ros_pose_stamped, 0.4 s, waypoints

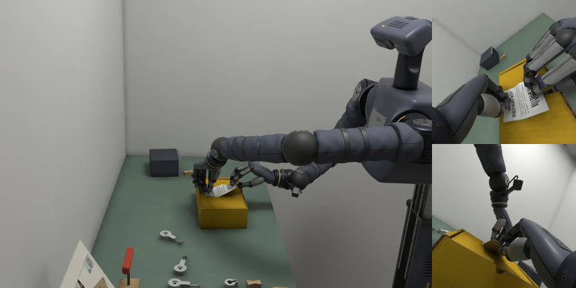R 533 -75 958, 86 7 -50, 50 4 87, 0, tips 15 41 124, 21 53 125, 4 53 125, -12 50 121, -28 51 109. L 621 -73 939, 8 -4 -100, -34 94 -7, 0, tips 14 -44 123, 23 -49 125, 4 -49 125, -12 -51 122, -27 -53 109. Base. Camera 647 1471 1678, -3 -94 -35, -100 1 4
right_pose: {position: {x: 0.5335, y: -0.0745, z: 0.9579}, orientation: {x: 0.586, y: 0.637, z: 0.368, w: 0.340}}
right_gripper: {position: 0.0000}
right_thumb: {thumb_x: 0.0153, thumb_y: 0.0413, thumb_z: 0.1242}
right_index: {index_x: 0.0211, index_y: 0.0529, index_z: 0.1246}
right_middle: {middle_x: 0.0039, middle_y: 0.0533, middle_z: 0.1250}
right_ring: {ring_x: -0.0125, ring_y: 0.0500, ring_z: 0.1209}
right_little: {little_x: -0.0280, little_y: 0.0514, little_z: 0.1091}
left_pose: {position: {x: 0.6209, y: -0.0731, z: 0.9392}, orientation: {x: -0.174, y: 0.984, z: -0.028, w: 0.033}}
left_gripper: {position: 0.0000}
left_thumb: {thumb_x: 0.0143, thumb_y: -0.0443, thumb_z: 0.1227}
left_index: {index_x: 0.0228, index_y: -0.0492, index_z: 0.1250}
left_middle: {middle_x: 0.0041, middle_y: -0.0487, middle_z: 0.1246}
left_ring: {ring_x: -0.0122, ring_y: -0.0512, ring_z: 0.1220}
left_little: {little_x: -0.0275, little_y: -0.0526, little_z: 0.1092}
base: {forward: 0.0000, left: 0.0000, turn_left: 0.000}

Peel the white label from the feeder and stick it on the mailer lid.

right_pose: {position: {x: 0.5345, y: -0.0752, z: 0.9572}, orientation: {x: 0.587, y: 0.637, z: 0.368, w: 0.338}}
right_gripper: {position: 0.0002}
right_thumb: {thumb_x: 0.0155, thumb_y: 0.0452, thumb_z: 0.1227}
right_index: {index_x: 0.0211, index_y: 0.0509, index_z: 0.1236}
right_middle: {middle_x: 0.0037, middle_y: 0.0511, middle_z: 0.1235}
right_ring: {ring_x: -0.0119, ring_y: 0.0498, ring_z: 0.1206}
right_little: {little_x: -0.0279, little_y: 0.0520, little_z: 0.1091}
left_pose: {position: {x: 0.6202, y: -0.0720, z: 0.9250}, orientation: {x: -0.172, y: 0.984, z: -0.023, w: 0.030}}
left_thumb: {thumb_x: 0.0193, thumb_y: -0.0757, thumb_z: 0.1060}
left_index: {index_x: 0.0189, index_y: -0.0310, index_z: 0.1162}
left_middle: {middle_x: 0.0053, middle_y: -0.0407, middle_z: 0.1200}
left_ring: {ring_x: -0.0122, ring_y: -0.0518, ring_z: 0.1220}
left_little: {little_x: -0.0274, little_y: -0.0534, little_z: 0.1092}
